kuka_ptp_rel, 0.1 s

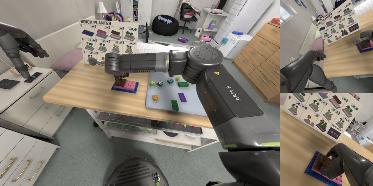R joints 107 11 -100 85 58 -81 102, 610 7 47, 7 9 -99, 93 -36 3, 22, tips 14 21 124, 14 71 125, 7 45 63, -10 43 56, -22 42 51. L joints 98 50 -43 109 71 -111 46, 494 261 263, 0 -1 -100, -100 0 0, 96, tips 15 12 123, 21 -106 124, 4 -106 125, -13 -107 122, -28 -104 102. Torso joints 172. Base. Head -11 40. Camera 161 -16 448, 62 -15 -77, -20 -98 4

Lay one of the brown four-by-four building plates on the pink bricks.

R: PTP_REL {A1 0.62, A2 0.08, A3 0.94, A4 -0.54, A5 1.59, A6 -0.51, A7 -1.31}
R: GRIP(6.7)
R: SET_index({index_x -0.3, index_y 1.1, index_z 0.5})
L: PTP_REL {A1 0.01, A2 0.02, A3 0.02, A4 0.06, A5 0.03, A6 -0.03, A7 0.04}
